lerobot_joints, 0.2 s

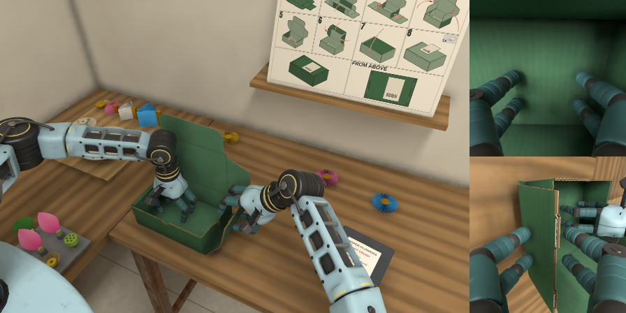R joints 60 51 -58 101 -76 70 133, 483 -96 870, 2 69 -73, 2 73 69, 36, tips 19 -26 132, 19 25 131, -19 25 131, -19 -26 131. L joints 88 28 -99 88 -91 80 150, 495 91 777, 0 0 -100, 1 100 0, 58, tips 19 37 131, 19 -37 131, -19 -38 131, -19 38 131. Torso joints 574. Base. Camera 24 -354 1509, 66 36 -66, 45 -89 -3
{"right_j1.pos": 60.0, "right_j2.pos": 50.9, "right_j3.pos": -57.8, "right_j4.pos": 101.3, "right_j5.pos": -75.8, "right_j6.pos": 70.2, "right_j7.pos": 132.7, "right_grip.pos": 32, "right_thumb_x.pos": 18.7, "right_thumb_y.pos": -26.4, "right_thumb_z.pos": 131.5, "right_index_x.pos": 18.6, "right_index_y.pos": 25.3, "right_index_z.pos": 131.1, "right_middle_x.pos": -18.6, "right_middle_y.pos": 25.3, "right_middle_z.pos": 131.1, "right_ring_x.pos": -18.6, "right_ring_y.pos": -26.4, "right_ring_z.pos": 131.3, "left_j1.pos": 88.2, "left_j2.pos": 27.9, "left_j3.pos": -99.0, "left_j4.pos": 88.4, "left_j5.pos": -91.2, "left_j6.pos": 80.0, "left_j7.pos": 149.9, "left_grip.pos": 52, "left_thumb_x.pos": 18.6, "left_thumb_y.pos": 37.2, "left_thumb_z.pos": 131.1, "left_index_x.pos": 18.6, "left_index_y.pos": -37.2, "left_index_z.pos": 131.3, "left_middle_x.pos": -18.6, "left_middle_y.pos": -38.1, "left_middle_z.pos": 131.3, "left_ring_x.pos": -18.6, "left_ring_y.pos": 38.2, "left_ring_z.pos": 131.1, "t1.pos": 573.8, "forward.pos": 0.0, "left.pos": 0.0, "turn_left.pos": 0.0}

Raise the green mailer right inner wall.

{"right_j1.pos": 65.2, "right_j2.pos": 49.5, "right_j3.pos": -58.7, "right_j4.pos": 101.3, "right_j5.pos": -77.7, "right_j6.pos": 75.4, "right_j7.pos": 137.4, "right_grip.pos": 30, "right_thumb_x.pos": 18.1, "right_thumb_y.pos": -25.1, "right_thumb_z.pos": 130.9, "right_index_x.pos": 18.6, "right_index_y.pos": 25.6, "right_index_z.pos": 131.2, "right_middle_x.pos": -18.6, "right_middle_y.pos": 25.9, "right_middle_z.pos": 131.3, "right_ring_x.pos": -18.6, "right_ring_y.pos": -24.4, "right_ring_z.pos": 130.3, "left_j1.pos": 87.1, "left_j2.pos": 27.4, "left_j3.pos": -99.7, "left_j4.pos": 87.6, "left_j5.pos": -92.1, "left_j6.pos": 78.9, "left_j7.pos": 149.9, "left_grip.pos": 66, "left_thumb_x.pos": 18.6, "left_thumb_y.pos": 42.5, "left_thumb_z.pos": 131.8, "left_index_x.pos": 18.6, "left_index_y.pos": -46.2, "left_index_z.pos": 132.0, "left_middle_x.pos": -18.6, "left_middle_y.pos": -42.8, "left_middle_z.pos": 131.6, "left_ring_x.pos": -18.6, "left_ring_y.pos": 35.5, "left_ring_z.pos": 131.1, "t1.pos": 572.7, "forward.pos": 0.0, "left.pos": 0.0, "turn_left.pos": 0.0}
